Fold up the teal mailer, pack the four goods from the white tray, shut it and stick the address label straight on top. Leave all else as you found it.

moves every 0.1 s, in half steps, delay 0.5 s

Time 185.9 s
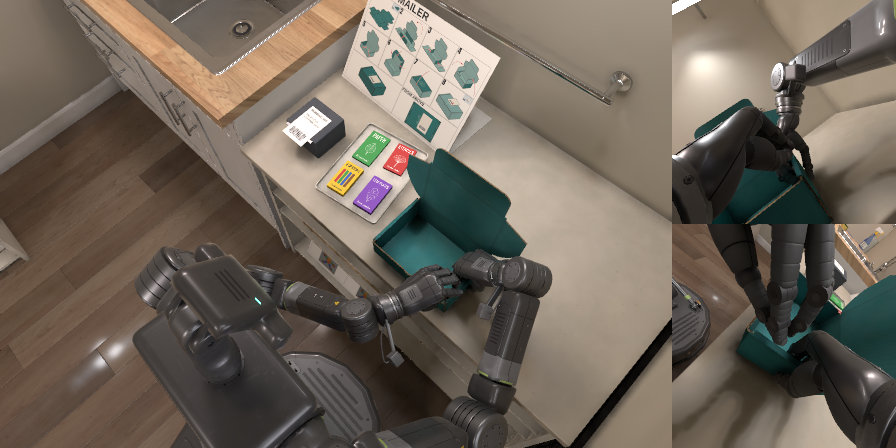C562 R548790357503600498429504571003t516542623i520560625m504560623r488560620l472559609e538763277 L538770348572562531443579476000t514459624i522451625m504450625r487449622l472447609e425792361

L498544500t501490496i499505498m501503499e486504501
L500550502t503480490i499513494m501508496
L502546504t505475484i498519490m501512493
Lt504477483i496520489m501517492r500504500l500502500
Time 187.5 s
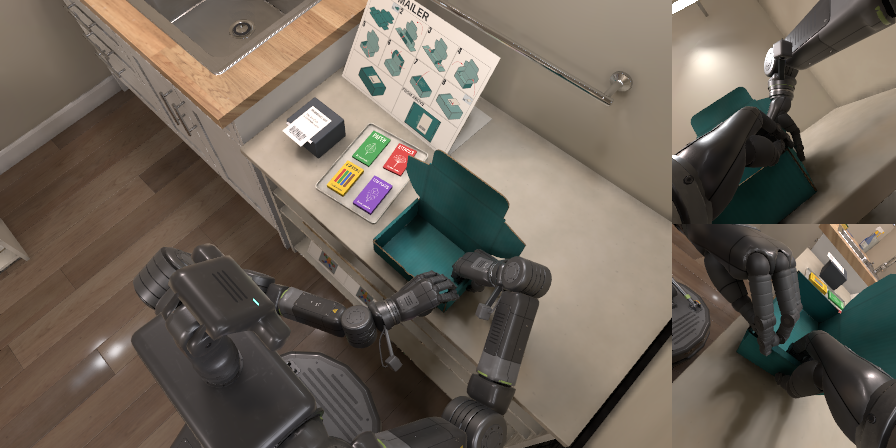C562 R548790357503600497429504571005t515541623i521560625m504561623r488562621l472560609e538763277 L537779348573560533445580476000t513439616i522447626m503448625r487449622l472447609e420794360

hold
Rm500499500 Lt506486491m502511495
Rt501502499 Li497522490
Rt500501500i500499500m500499500 L504524508
Rt500499500i500501500m500501500r500501500 L504528508t505488492i497521490
Rt500499500i500502500m500502500r500502500l500502500 L504532510t505490494i497520491
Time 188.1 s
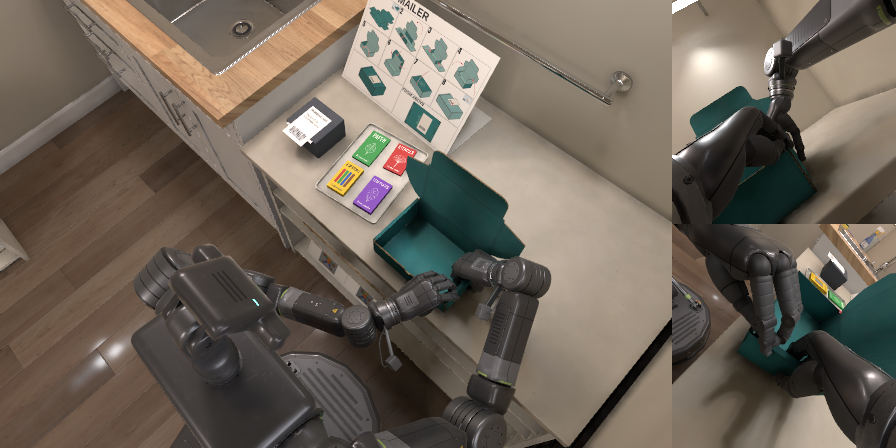C562 R548790357503600497429504571007t514540623i521561626m505562624r487561621l472560609e538763277 L537779348573560532445580476000t513439616i522447626m503448625r487449622l472447609e420794360

Rt500498500i500502500m500503500r500503500l500503500 L504534510m502510495
Rt500497500i500503500m500503500r500503500l500503500 L504536510
Rt500491500i500505499m500506500r500505500l500507500 L504538510t505493495i497519491
Rt501488501i500506500m500507501r500506500l500508500 Lt505495497i497518492m502509496
Ri500504500m500505501 Lt505494496i497520491
Rm500501500l500503500 Lt506493495i499522490m503510495
Rt500498500m500499500 Lt506495497i499521491m503510496
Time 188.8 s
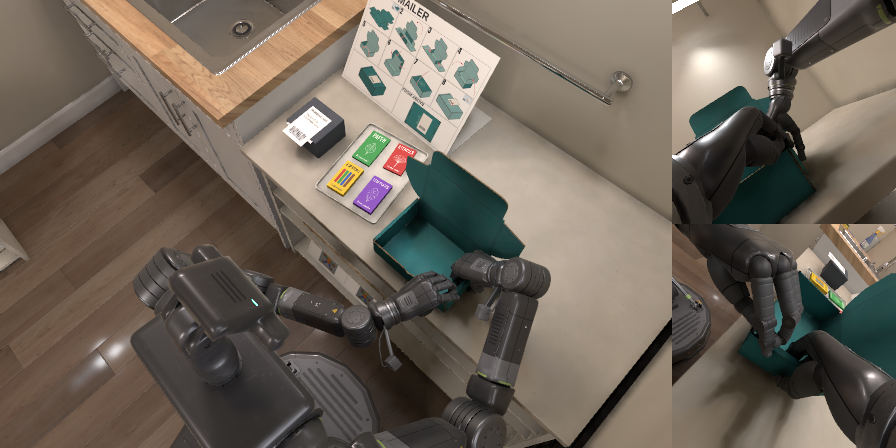C562 R548790357503600497429504571011t514538624i521564626m504564624r487563621l472563609e538763277 L537780348573560532445580476000t513437616i523447626m502448625r487449622l472447609e419794360

Lt506493496i497522491m503511495
Rt500499500
Lt505498499i498520492m503509496
R504504504 L506532510t504502501i497518493m502508496
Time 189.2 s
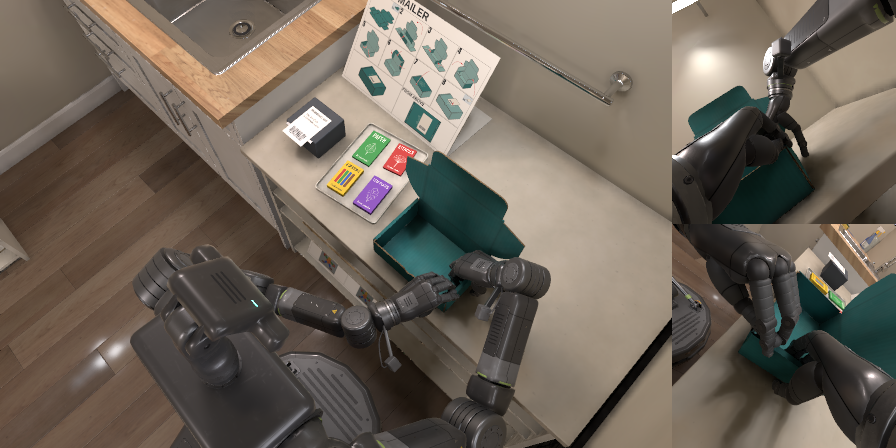C562 R548790357503600497429504571029t515526624i521569626m504571625r487570621l472571609e538763277 L537780348573560532445580476000t512435615i522446626m502448625r487449622l472447609e419794360

hold
Lt504500500i496519492m502509496
hold
Lt505499500
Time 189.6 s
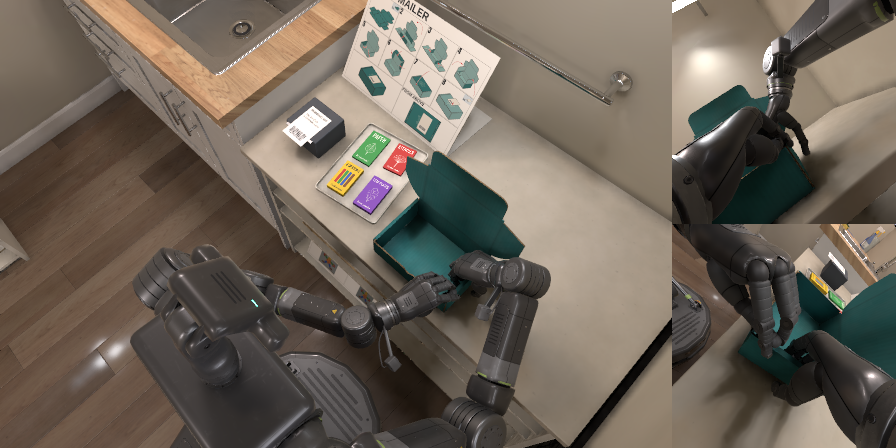C562 R548790357503600497429504571030t515525624i521569625m504570625r487570621l472571609e538763277 L537781348573560532445580476000t513435615i523444627m503448626r487449622l472447609e419794360

Lt505498499i499522491
L506520510
L506498510
R504488504 L506476510
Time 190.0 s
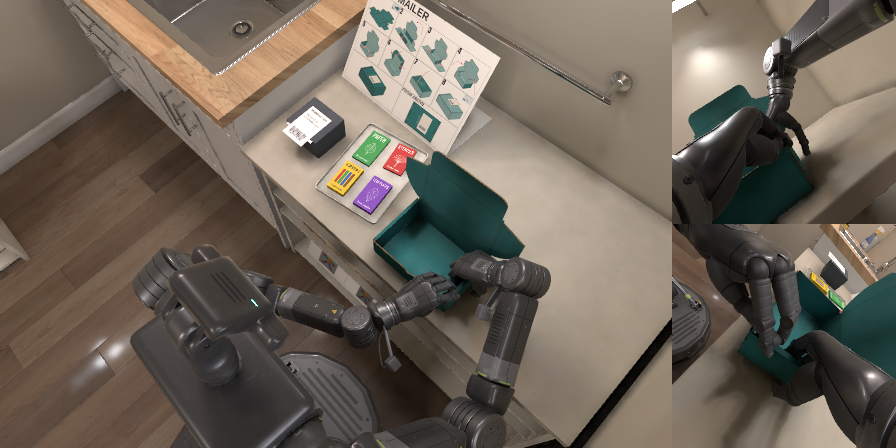C562 R548790357503600497429504571030t515525624i521569625m504570625r487570621l472571609e538763277 L537781348573560532445580476000t512435614i521443627m502448626r487449622l472447609e419794360

R504464504 L504456510e519490513
R502440504 L500438502t505499500i499518493e523488513
R500432502 L496436500e524488511
R498430502 L480440505e511492514
R500432504 L457450520t505499499e483496527
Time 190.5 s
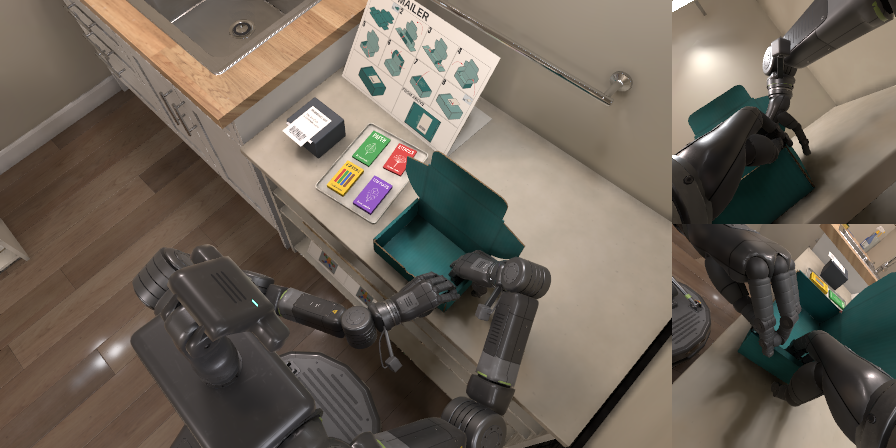C562 R548790357503600497429504571030t515525624i521569625m504570625r487570621l472571609e538763277 L537781348572561533444579476000t512435615i521444627m502448626r487449622l472447609e420794360

R500446504 L435460533i500516493e459498536
L426464539t505497499i500517493e448498540
R498490500 L437472531t506491495i498520491m502510494e455498532
Ri500498500 L465484516t504489493m501510494e475498519
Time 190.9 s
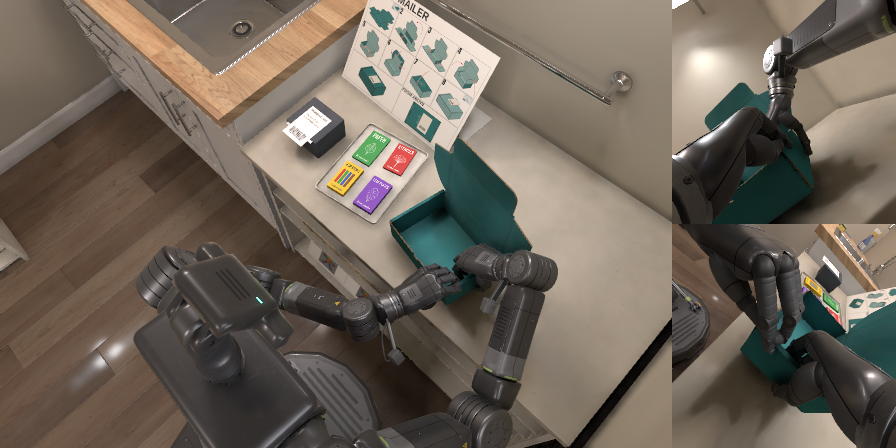C562 R549782358503600497429504571030t515525624i521569625m504570625r487570621l472571609e540759279 L538772349571562532443578475000t512437615i520447626m502448626r487449622l472447609e424792362

L488496505t503492495i495514493m501509495e492500506
Lt504494496
Ri500495499 Lt504493496
Lt505491494i497518491m501511494
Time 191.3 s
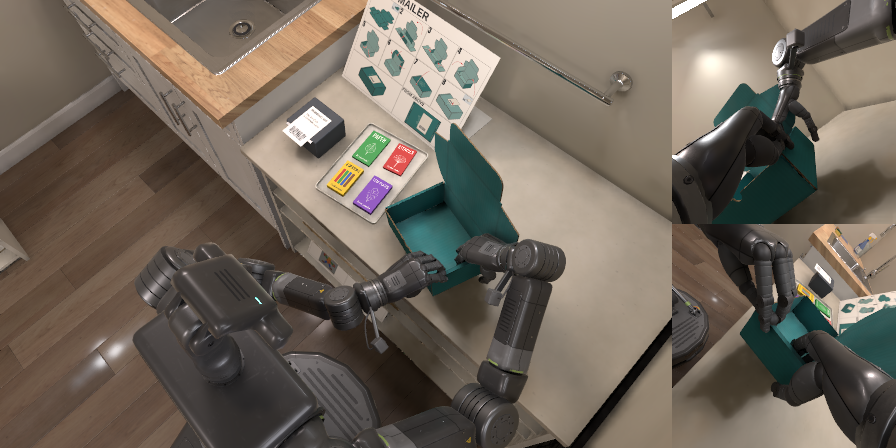C562 R550772359503600497429504571030t515525624i521571626m504570625r487570621l472571609e542754281 L528763354572562532443579475000t514437616i523450625m504449626r487449622l472447609e419791367

Ri500495499 Lt505490494
Ri500494499 Lt505491495i497517492
Lt505496498i498514493m503508495
Lt505502501i498510495m503506496
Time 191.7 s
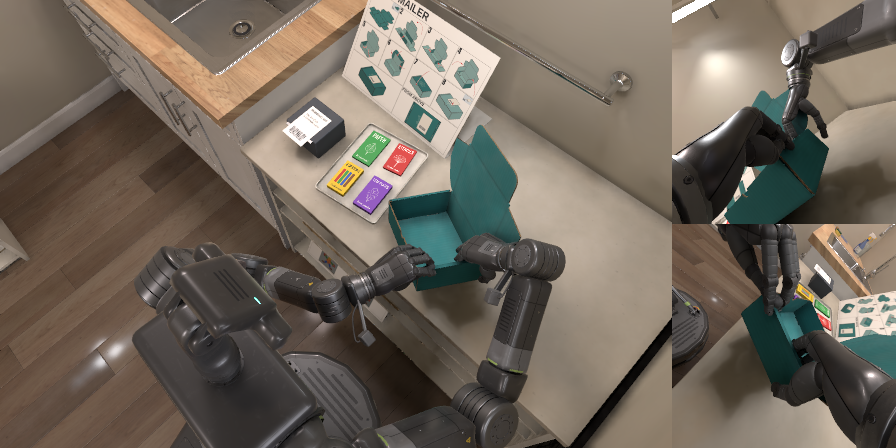C562 R550772359503600497429504571031t515525624i521572626m504570625r487570621l472571609e542754281 L524762356572562532443579475000t514437615i522450625m503448626r487449622l472447609e416791370

Ri500493499 Lt503505503i499508496m503505497
Lt503506505i500508496m502506497
R500500496i500493498 L498502500t501512508i500504497m501504498
R498506498 L510508494t502501501i498510495m501507496
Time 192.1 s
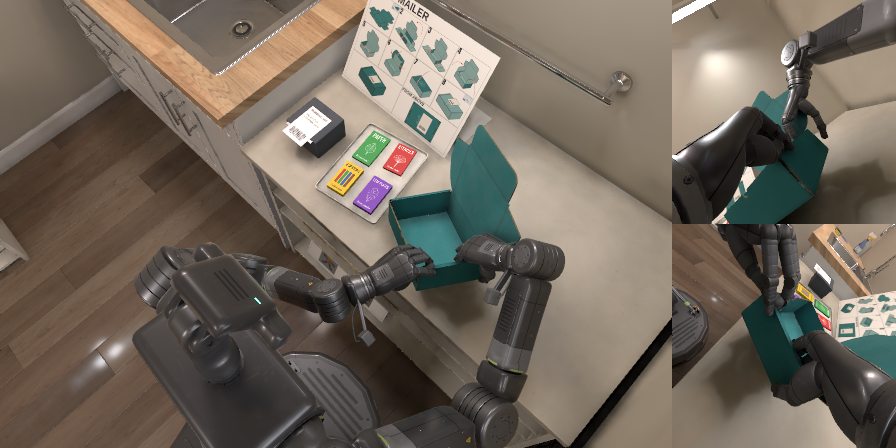C562 R550771359503600497429504571031t515525624i521572626m504570625r487570621l472571609e542754281 L524761356572562532443579475000t512436615i522451625m501449626r487449622l472447609e416791370

R496512500i499493498 L523514487t502496497i497512495m502507496
R494516500i499494499 L533518481t503491493i496513494m502508495
R492516500 L537516480t503489492i495511495m501508496
R492514502i500499500 L535516481t504487490i496514492m501509495
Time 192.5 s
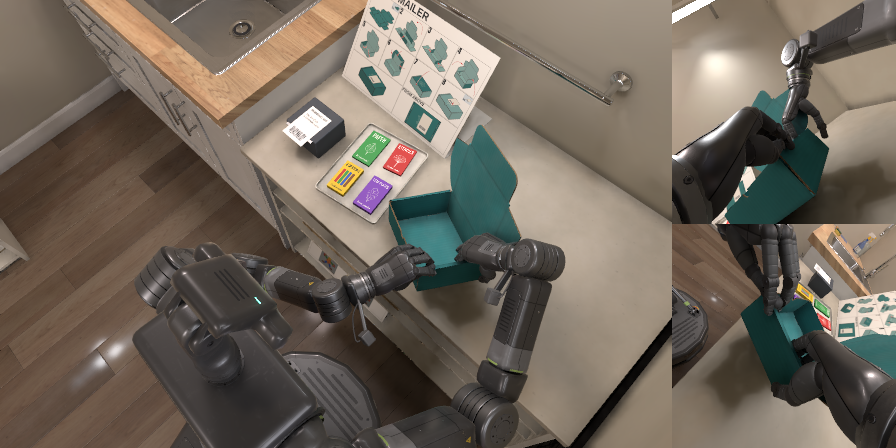C562 R550771359503600498430504571030t515525624i521570626m504570625r487570621l472571609e542754281 L524761357572562532443579475000t514437617i524451624m503449626r487449622l472447609e416791370

R492512502i501500500 L535516483i498518492
R492514502i501501501 L533518481t506491494i500516491m502509495e525498483
R494514502i500504501 L533516481t503497499i499511493m500507496e525498485
R494520502i500504501 L521514487t504492496i499514492m501508496e516498491
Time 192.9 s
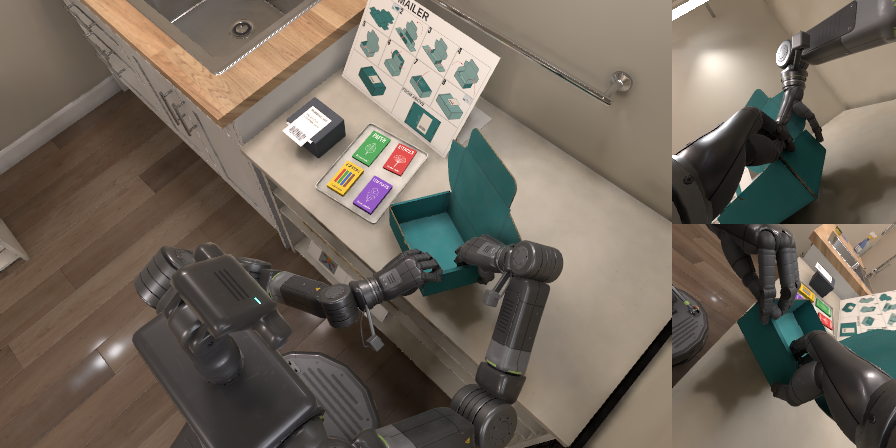C562 R549774359503600497430504571027t515525624i520565624m504570625r487570621l472571609e542756281 L529764354572562532443578475000t514436616i522453623m504450625r487449622l472447609e418791367

R494524500 L508512494t507489493i501516491
R492528500 L500510498t507488492i500518491m503510496
R492528500t501504499 L498510498t507488491
R494528502t500505499 L498510498t508488491i499516492
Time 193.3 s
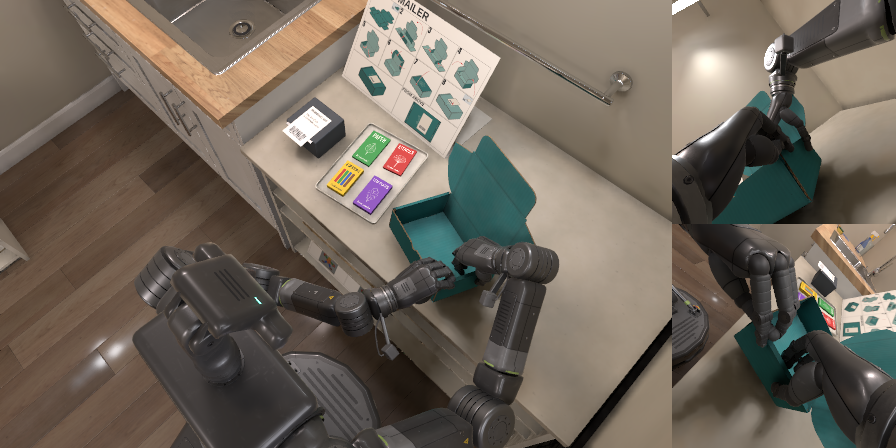C562 R548777359503600497429504571029t515524625i521566625m504570625r487570621l472571609e541757281 L536768350572562532443578475000t512436615i520454623m502451624r487449622l472447609e423792363

R494530500t500505499 L498512500t506493495i499512494m503507497
R494528500t500505499 L498512500t507489493i498514493m503508496
R494526500 L498512500t507488492i498515492
R496518500t500506499 L498508498t506487491m501510495
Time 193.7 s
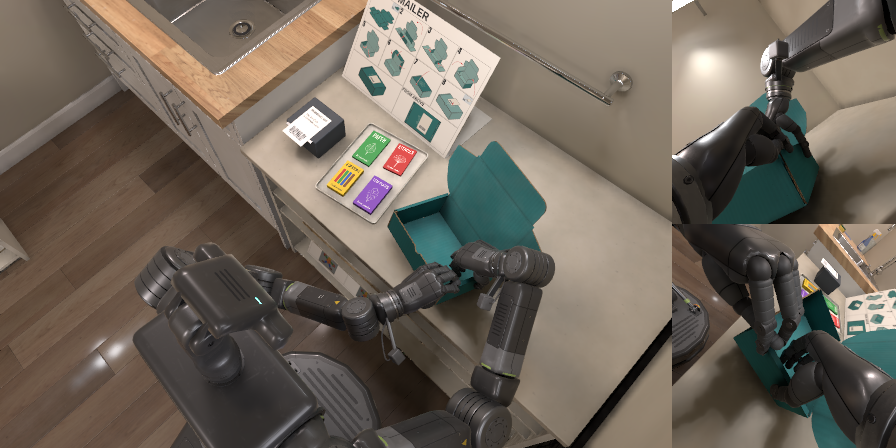C562 R548782359503600497429504571033t515521625i521569626m504570625r487570621l472571609e540759280 L538771349571562532443578475000t512435615i520455623m502451624r487449622l472447609e424792361

hold
Lt506489492m502509495
Lt504498499i498509495m502504498
Rt500504500 Lt503503503i500506496m502502499
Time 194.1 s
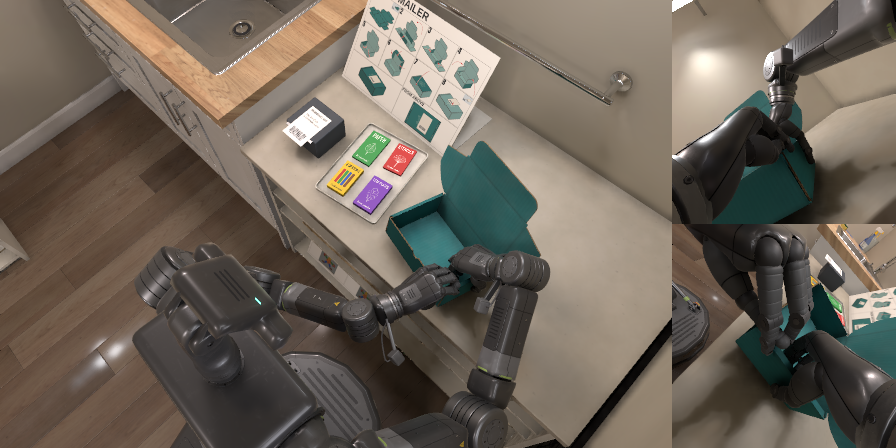C562 R547788359503600497429504571032t515522624i521569626m504570625r487570621l472571609e538762279 L538774350571562533443579475000t514435615i522454624m504450624r487449622l472447609e423792361

Lt501508506i499502498m501501500
Lt499514508i498497500m500498501
Lt498518509i499496501
Lm500498501
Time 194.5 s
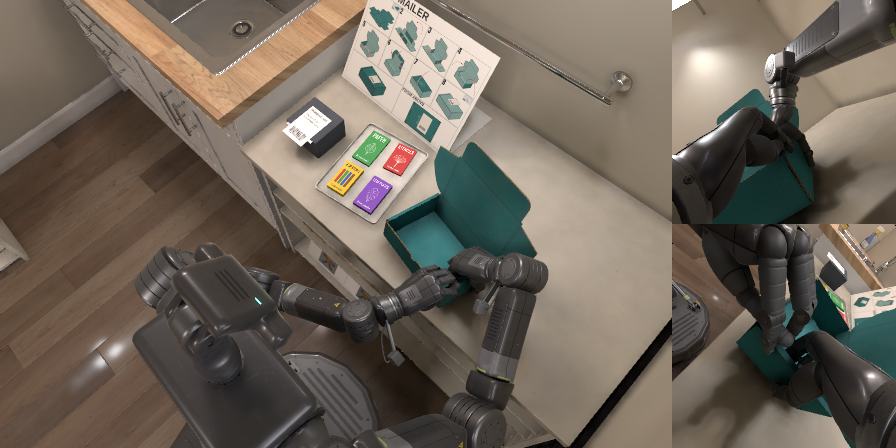C562 R547790359503600497429504571030t515524624i521569626m504570625r487570621l472571609e538763279 L538774349572562532443579475000t513435614i522456623m503453623r487449622l472447609e423792361

Rt500502500 Li500498500
Lt498520507i501497500m500497501
Rt501501500 Li501497499
hold
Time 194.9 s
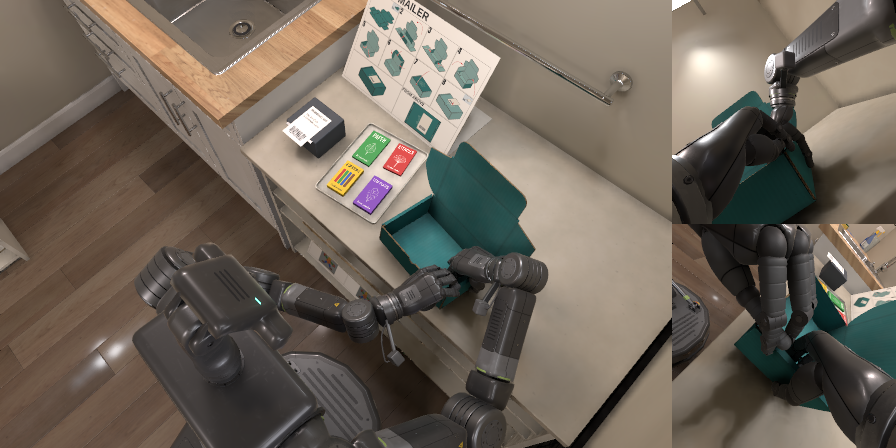C562 R547789359503600497429504571029t515526624i521569626m504570625r487570621l472571609e538763279 L538774349572562532443579475000t514437618i523453623m503452624r487449622l472447609e423792361

Lt497517505m500497501
Lt497514505i501501500m500501501r500504500l500503500
Rt500501499 Lt496514505l500504500
R498498504 L498502498t496513504
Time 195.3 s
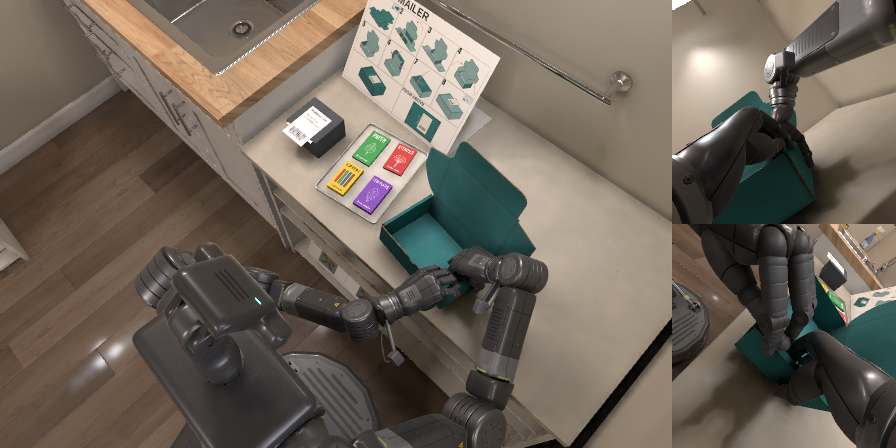C562 R547789359503600497429504571029t515526625i521569626m504570625r487570621l472571609e538763279 L538774349572562532443579475000t514440620i524451623m503452624r487449622l472447609e423792361

R500500508t500500499 L500510494t496516504i501496501m500495501r500497500l501498500
R505502514t500498500 L502518492t496516505
R507504514 L502520492t496512505i501498501m500497501
R505506512t500499501 L502516494t495512504i502499501
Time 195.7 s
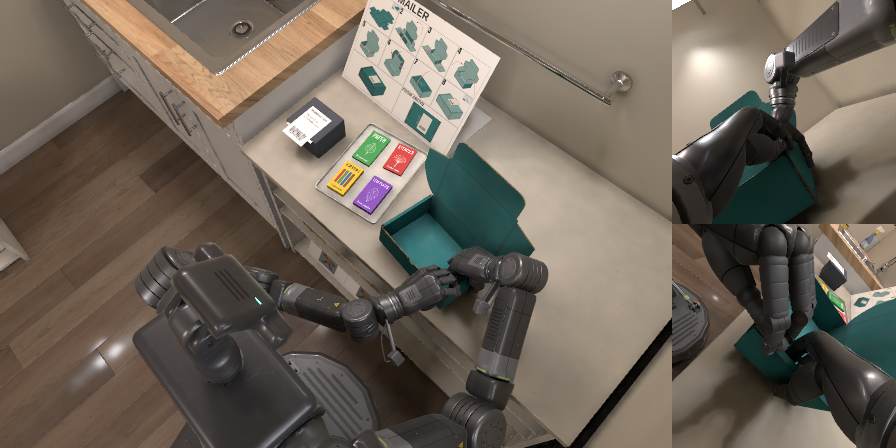C562 R547790359503600497429504571029t515526624i521569626m504570625r487570621l472571609e538763279 L538774349572562532443579475000t515442621i524452621m504453624r487452622l472449609e423792361

R502514506 Lt495512503i501501501m500501501r500504500l500504500
R500520502 Li501501500l500504500
R498524500
R498518502
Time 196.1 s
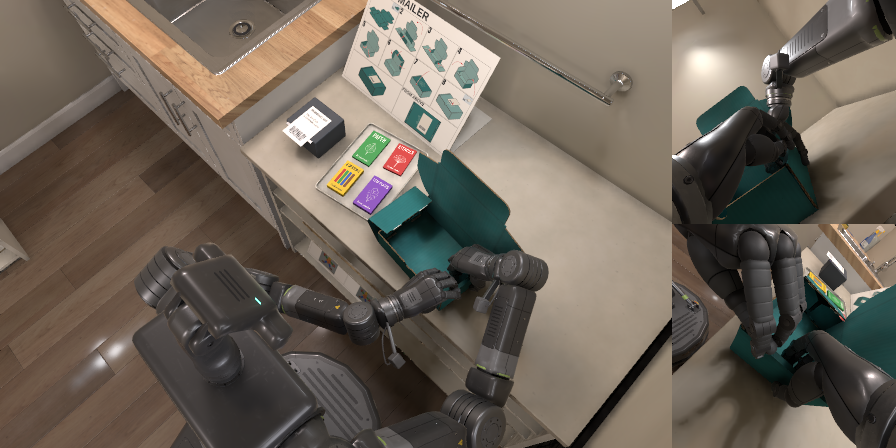C562 R548790361503600497429504571030t515525624i521569626m504570625r487570621l472571609e538762280 L538776348572562532444579475000t515442621i525451621m504452624r487449622l473448609e422793360

Rt499503499
Ri500503500
Ri500503501m499500501
Rt500505499i500504501
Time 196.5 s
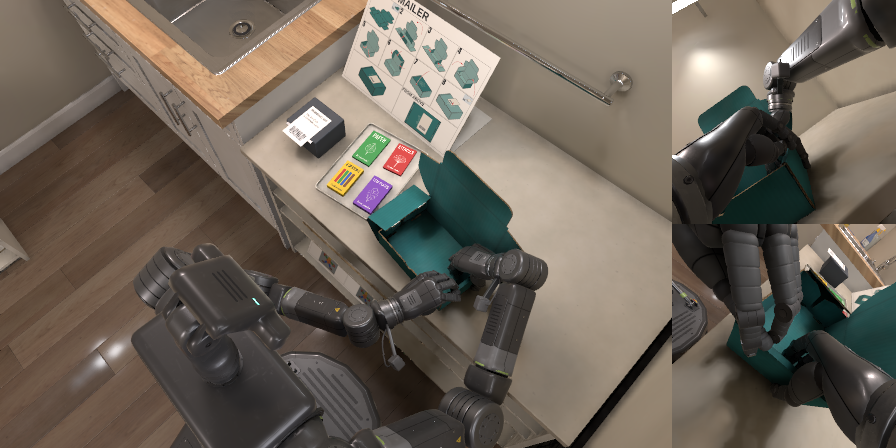C562 R548793362503600497429504571031t515523625i521568625m504570625r487570621l472571609e537762281 L538776348572561533444579476000t515443620i526453622m503451625r487452622l473451609e422793359

Rm499501501r500498500l500499500 L502510500m500502499l500499500
Rt500503500m500502501r500499500l501500500 L502496498t495519506i501494502m499494501r499491501l497492502
Rt500501500i500505501m500503501r500502500l500503500 L500478498t495532507i503479503m498480501r498477502l497477502
Rt500499500i500506501m500504501r500504500l500504500 L498460498t494541505i502469502m499474501r499468501l500470500e516494507
Rr500504500 L492452506t498532501i500475500m500479499r501479499e517490515
Ri500506501m500504501l500502500 L478452541498504510500t501525497i498485499m502485499r503491498l501488499e506482550
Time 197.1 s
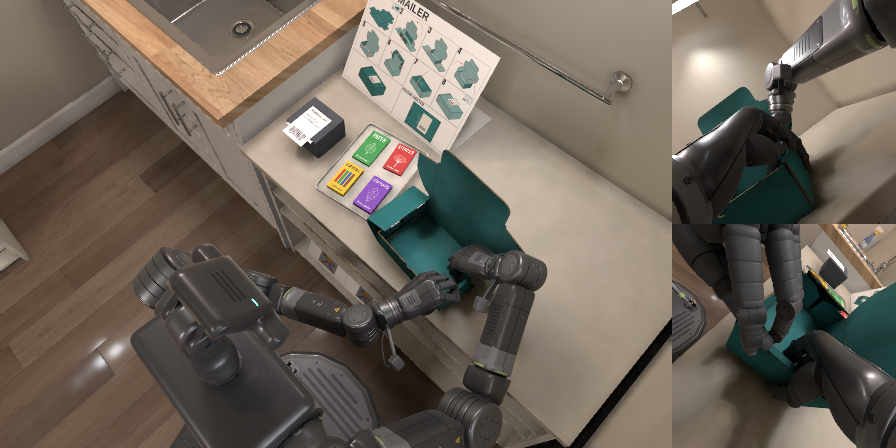C562 R548793362503600498429503571031t515522625i521567625m504569625r487570621l472571609e537762281 L538776348572561533444579476000t515444621i526453622m503451625r487453622l473451609e422793359

R500510498i500507501m500504501 L461450580499510522500t501520494i498494500r502494498l501494499e490468591
R500490498i500507501m500504501 L450452602501524530500t502511495i497497501e476446635
R500466496i500508501m500505501 L450454598499538532500t501500500i497499501e461422658
R498444496 L450464592499546530500t500494502i497500500e443398667
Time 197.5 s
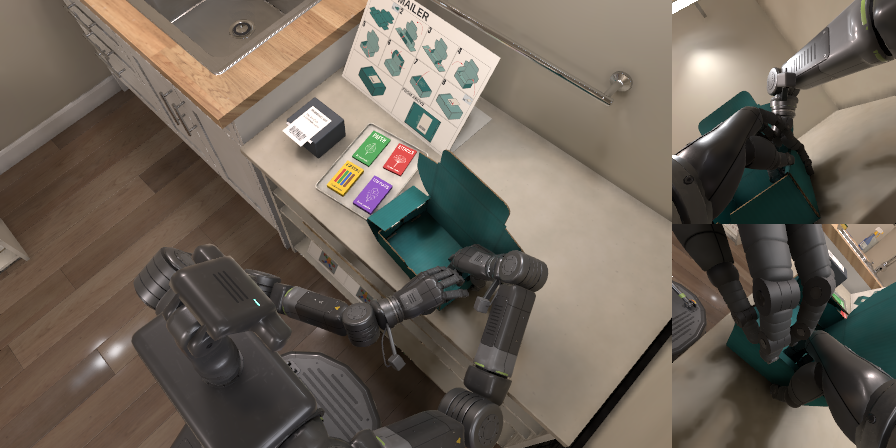C562 R548793362502600498429503570033t515521625i521568625m504570625r487572621l472574609e537762281 L538772347572561532444579475030t512473627i528428625m501429626r485426624l471425611e424793359

R498434492i500499500m500499500 L448470586497550528500i498501500e423372659
R498436492i500497500 L447482584497550526500e410362638
R500446492i500497500 L455492576495546522500i499500501
R500454494 L463504568495542516500
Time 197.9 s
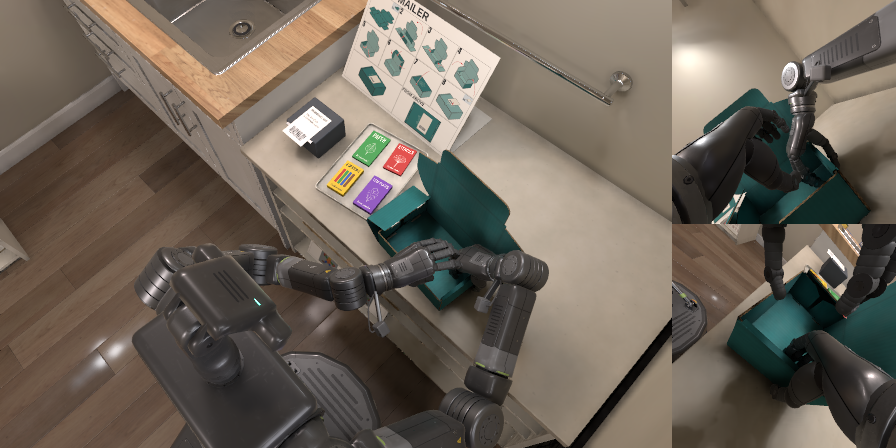C562 R548791362503600497429504570039t515521625i521575625m504574626r487573621l472575609e538762281 L530763363564573523428568484062t514495623i525417625m503418625r488418621l472416609e421783382

R500458494 L469512561495538514500t501499500i499500501m501500500
R498462500500502500500 L473514563497538512500e461438530
R487476515500508498500 L475518563497540512500e482476511
R475492531500514496500 L475522561496544510500e502508496
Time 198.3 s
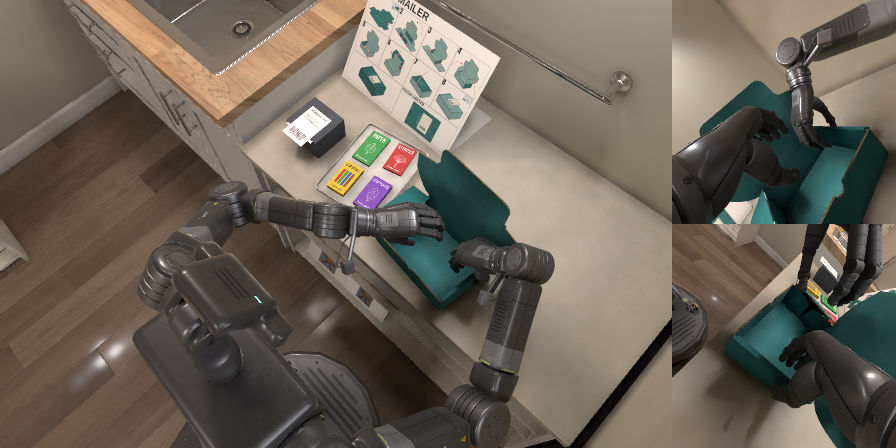C562 R548780361503600497429504571038t515521625i521574625m504573626r487573621l472575609e540758282 L521760378555584504417554509056t514489625i522418625m503418625r488417621l472416609e406759408

R468500539500518494500 L475524561496546508500e520522491
R464512540502522492500 L475528563498552508500e542520492
R461532536504526490500 L473534571502560508500e568514491
R461548532506530490500 L473538573502564508500e588500492
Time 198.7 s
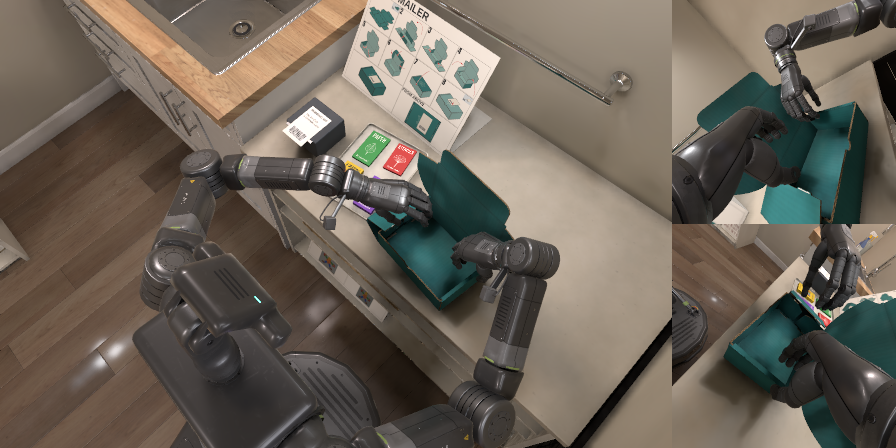C562 R548773361503600497430504571037t515521625i521573625m504573626r487573621l472575609e541756282 L516762389547588491417548527056t515488625i522418626m504418625r488417621l472416609e399747415

R459562532510530490500 L478538551492546494500
R459570530510530490500 L487538525477522481500
R469564519508522492500 L492540506469506471500
R484548509 L494538502469500471500
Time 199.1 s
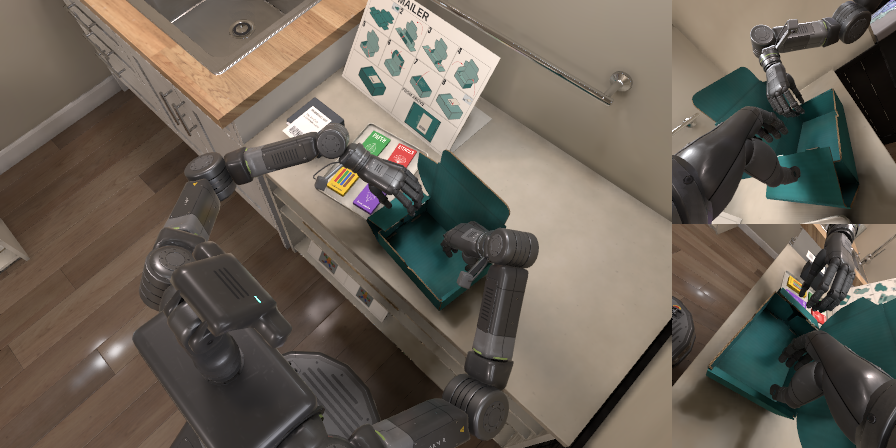C562 R542776369508600497442508581037t515521625i521573625m504573626r487573621l472575609e538758286 L510769403535590475429543555055t515488625i522418626m504418625r488417621l472416609e404750413

R496540500 L498528498477500479500
R502536498
R502524496
R504522494
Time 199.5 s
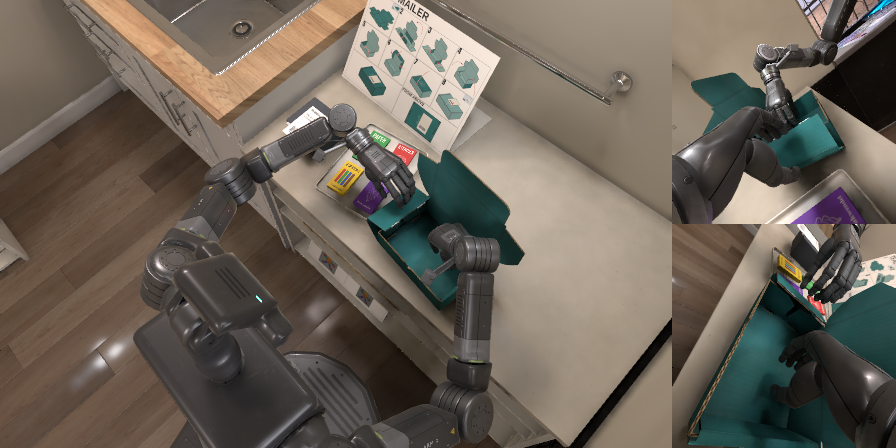C562 R535788375514599499458507591037t515521625i521573625m504573626r487573621l472575609e532767284 L507776410537583457446556563055t515488625i522418626m504418625r488417621l472416609e412755410

hold
R504522494i500503501
Ri500504502
Ri500505502
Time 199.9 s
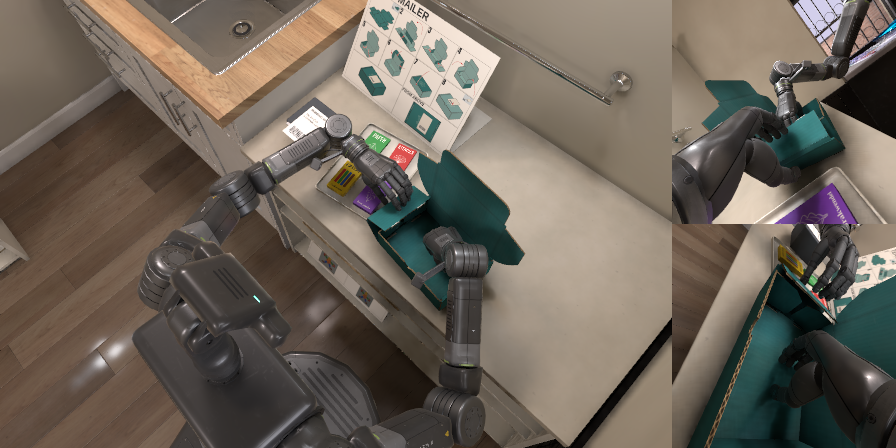C562 R534793376514599501459505591036t515521625i521571625m504573626r487573621l472575609e531769283 L507779409544574449452567556055t515488625i522418626m504418625r488417621l472416609e414759407

Ri500506502
Ri501507502 L502496500
hold
Ri501508502
hold
R504522492i500509502
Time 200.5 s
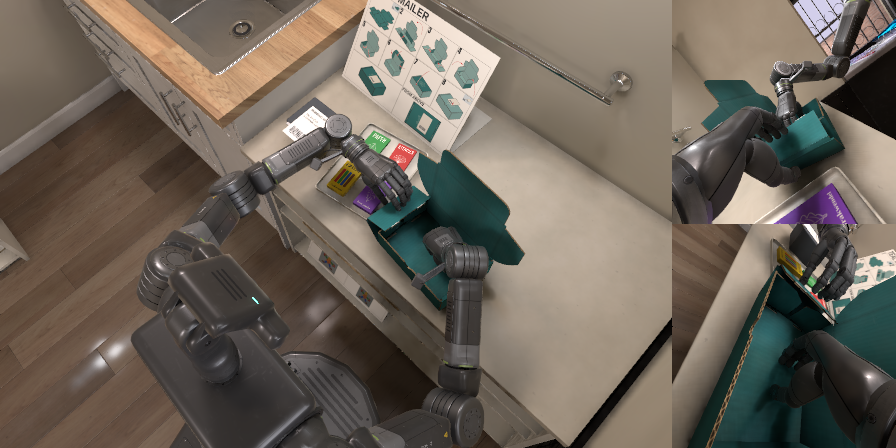C562 R534793377514599502459503591036t515521625i521570625m504573626r487573621l472575609e530770283 L507779409544574449452567557055t515488625i522418626m504418625r488417621l472416609e414759407

hold
Ri500510502 L510498494498500498500
Ri501510502 L521500479492500494500
L533498467496500498500
Ri501510502 L534492461512500511500
Ri501511502 L534486461533500529500
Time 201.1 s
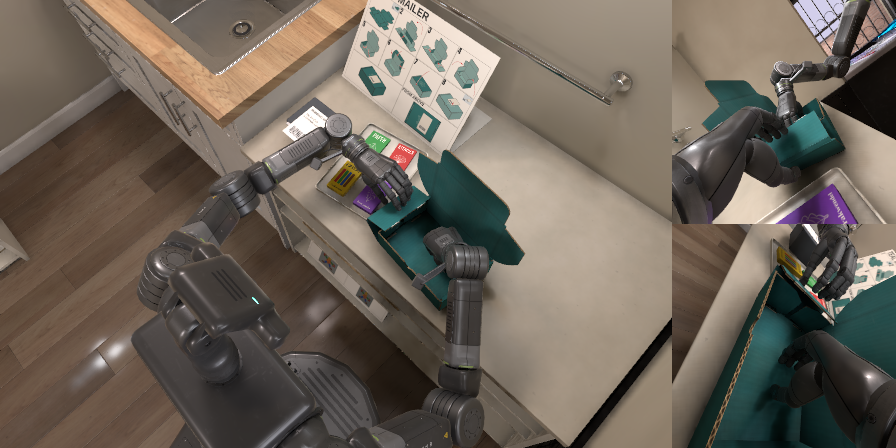C562 R534793376514599503459503591036t515521625i521571625m504573626r487573621l472575609e530770283 L507779409544574449452567557055t515488625i522418626m504418625r488417621l472416609e414759407

L534490459550500544500e515440529
L529500465554500546500e527434529
Ri500512501 L515510485546502538500
L502514502529502525500
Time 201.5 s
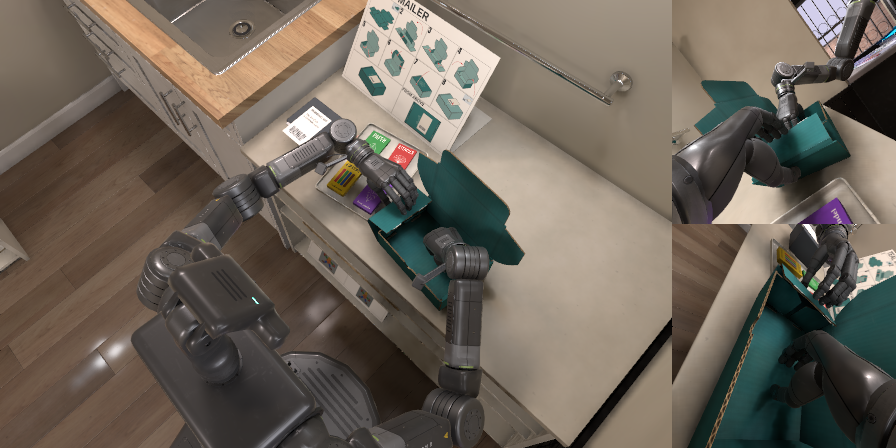C562 R534792376514599503459503591036t515521625i521571625m504573626r487573621l472575609e530770283 L511779405545573448453569555056t515489625i522418626m504418625r488417621l472416609e416761406

Ri500512501 L498508506514502511500t500498499
Lt500497500i499501500m500501500
Lt500500499i499500500
Ri501512501 Lt500501500
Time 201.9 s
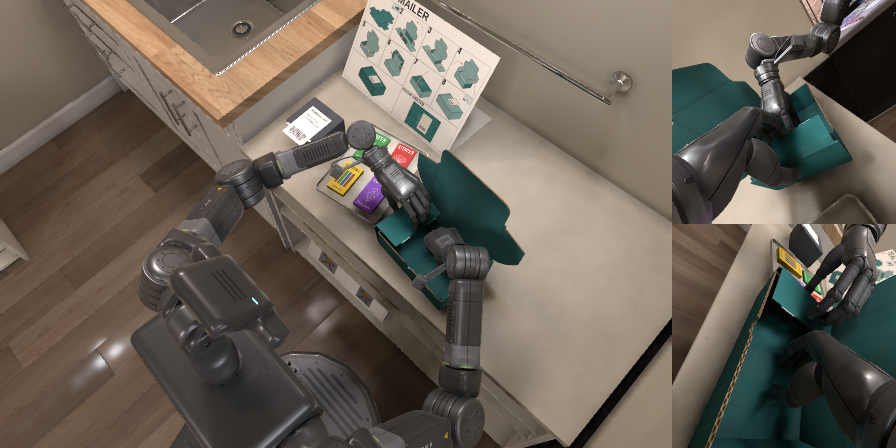C562 R534792376514599503459503591037t515521625i521571626m504573626r487573621l472575609e530770283 L516779399520595477439530573056t515489625i522418626m504418625r488417621l472416609e421750411

L500502502500500502500t500498500i500501499m500503500r500502500l500502500
L500504502502500504500t500492501i500507500m500508500r500508500l500508500
L500508502506500506500t500489500i500511500m500512500r500511500l500511500
Ri501512502 L500512504510502508500t500501500i500505500r500505500l500504500
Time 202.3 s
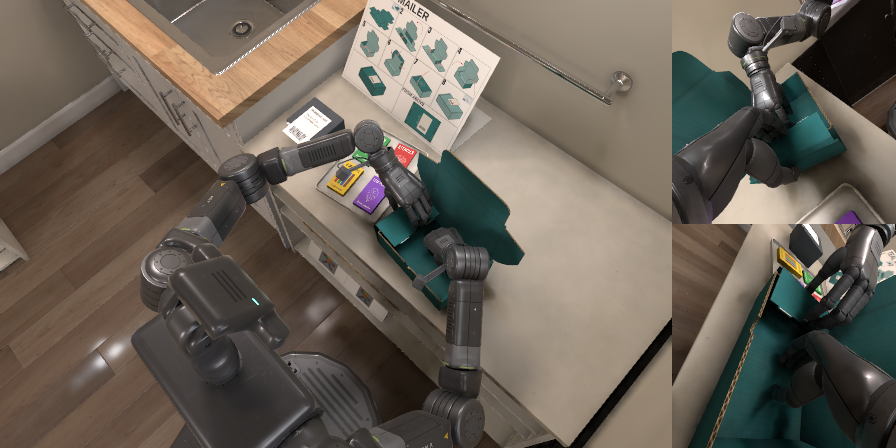C562 R534792376514599503459503591037t515521625i521572625m504573626r487573621l472575609e530770282 L515780400515597483438523575055t515488624i521418626m504417625r488417621l472416609e422748411

L500516504510502510500i500507499m500508499r500504500l500503500
L498520506510502512500
L496524508510500512500
L496524508508500510500
hold
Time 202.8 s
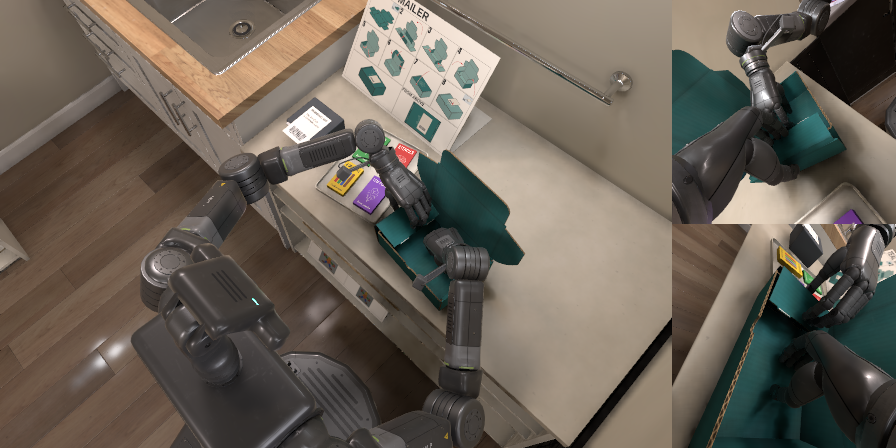C562 R534793376514599503459503591037t515521625i521573625m504573626r487573621l472575609e530770282 L515780400513598486438519576048t515485625i521423626m504419626r488427621l472425609e423747411

hold
Li500505500
Ri500510501 Lt500494499i500503499m500502499l500499500
Lt501478496i500511498m500507498
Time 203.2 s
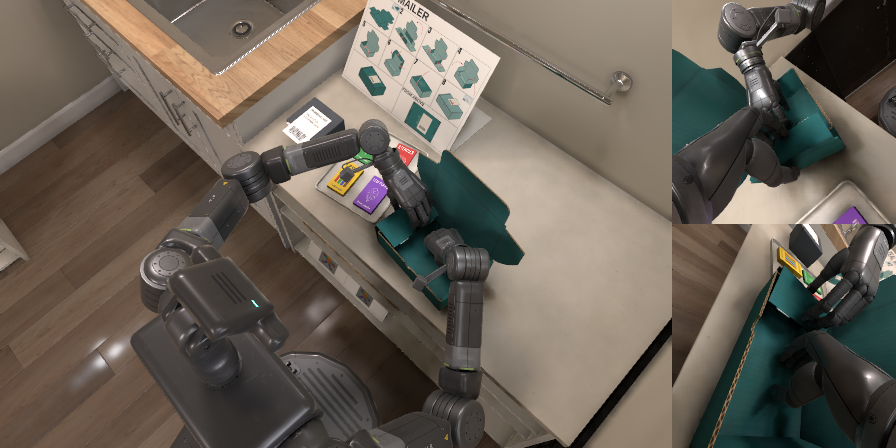C562 R534792376514599503459503591038t515521625i521574626m504573626r487573621l472575609e530770282 L516780400509599490438514577050t515487624i521424626m504420626r488428621l472426609e424746411

Lt503464490i500520495m500511497
Ri501510501 L494518510496500498500t504461487i499524495m500514497
L493506512481500487500t504463487i499525494m500514497l501501500
L491496512469500477500t503468489i499523495m500513498r500505499l501502500
L492486510463500474500t502476493i500518496m500509499
L498484504473500479500i500514497m500508499l500503500
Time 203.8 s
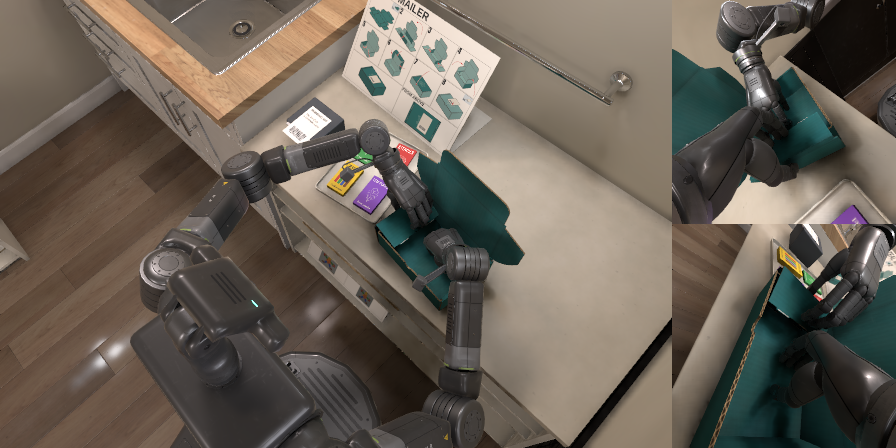C562 R534792376514599503459503591038t515521625i521573626m504573626r487573621l472575609e530770282 L515780400509599490438513578045t515481624i521423625m504419625r488427621l472426609e425746411

L506484494488500491500t501491498m500506500r500502500l500508500
L509492488500500500500t500497500i500507499m500504500r500501500l500508500
Ri501513502 L513496485504500504500t499499500i500503500m500501501r500500501l500506500
L513504485508500508500t499501500i501499501m500498501
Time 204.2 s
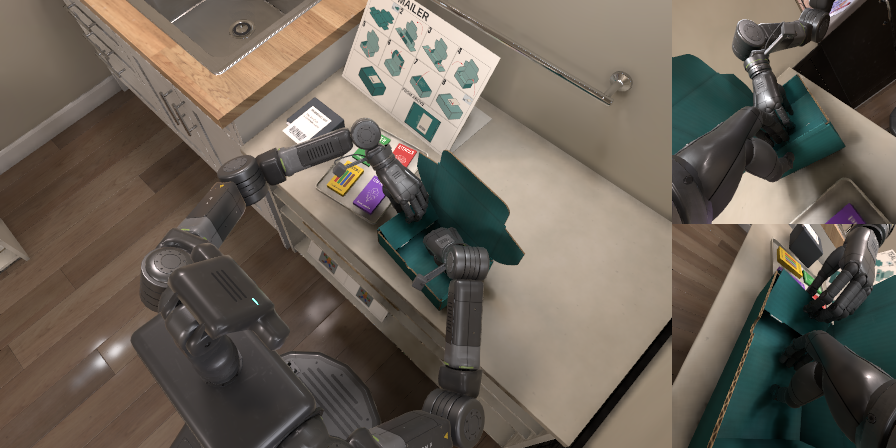C562 R534793376514599502459503591037t515521625i521571625m504573626r487573621l472575609e531770283 L514780402522594473441534573011t516460619i520437623m504432623r488430621l473427609e420751410

L511512486514500511500t499501501i501497502e510484506
Ri501514502 L509520488519500515500t499501501i500496502m500497501
Ri501514501 L510522490521500517500t500501501i500497501
Ri501514501 L508522492521500517500t501500500
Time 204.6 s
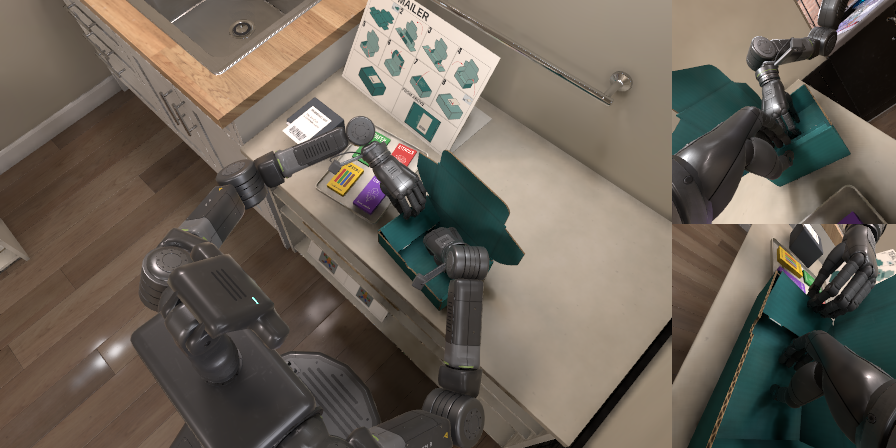C562 R534793376514599502459504591037t515521625i521571625m504573626r487573621l472575609e531770283 L514778401525592469443540571010t516464622i520441623m504437623r488432621l473435609e420752410

L508522492521500517500
L506518494517500513500t501499500
hold
Lt500498500m500499501
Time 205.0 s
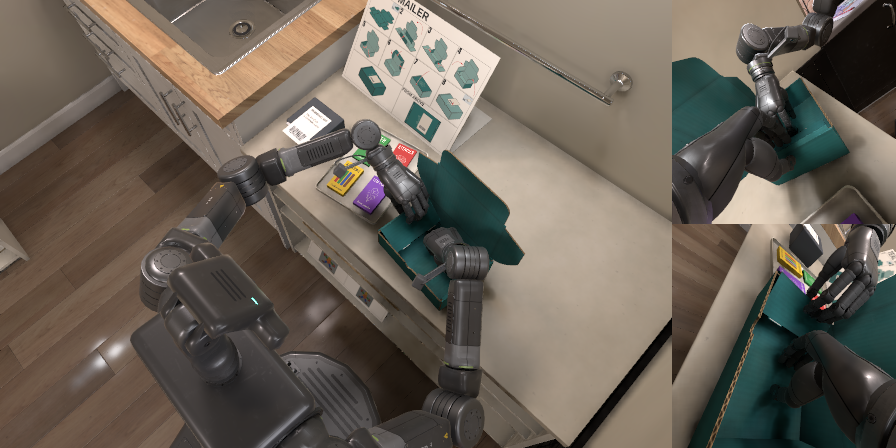C562 R534792376514599502459503591037t515521625i521572625m504573626r487573621l472575609e531770283 L515780400518596478440529575021t514472624i521437625m504434624r488431622l473437609e421749411

L500502500i500499500
Lt501498499
L500504500
Ri500513502 L502510500502500504500i500501500
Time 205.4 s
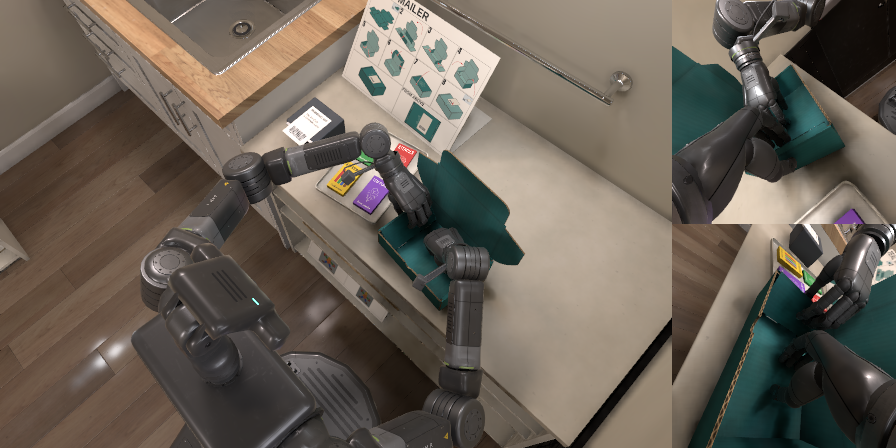C562 R534792376514599502459503591037t515521625i521573625m504573626r487573621l472575609e531770282 L516783399509599490438513577025t515475624i521436625m504433625r488431622l473437609e425747411

L500518500504502506500
L500524500506502506500
Ri500514501 L500524500506500506500
L502524500506500506500
L502522500506500504500
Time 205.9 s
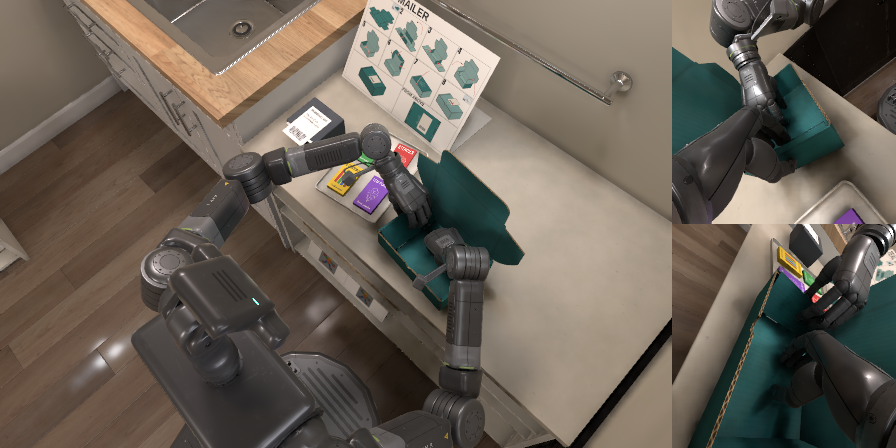C562 R534792376514599502459503591037t515521625i521573625m504573626r487573621l472575609e531770282 L516784399508599490438513577027t515475624i521434625m504432626r488431622l473437609e425746411

L502516502504500502500
hold
hold
Ri501514501 L500500500
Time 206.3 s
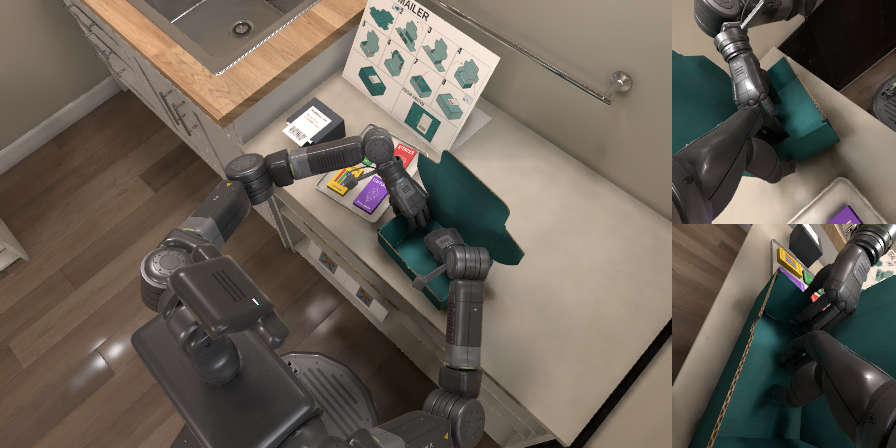C562 R534792376514599503459503591037t515521625i521572626m504573626r487573621l472575609e531770282 L516788399504600495438506578027t515475624i521434626m504432626r488431622l473437609e426747410

hold
hold
L500500502t501487498i500504499m500503499r500501500
L498500504t502473492i499511497m500506498r500503499
